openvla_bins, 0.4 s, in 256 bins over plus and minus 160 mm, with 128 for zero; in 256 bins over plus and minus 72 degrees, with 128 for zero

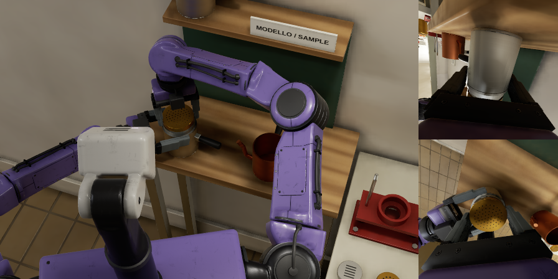R -76 -59 1463, 5 58 81, 97 -21 9, 78. L -77 -33 1498, 94 -22 27, -34 -76 56, 85. Base. Camera 1277, -5 -58 -81

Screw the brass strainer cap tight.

128 128 127 130 153 163 195 128 128 128 128 128 128 203 128 128 128
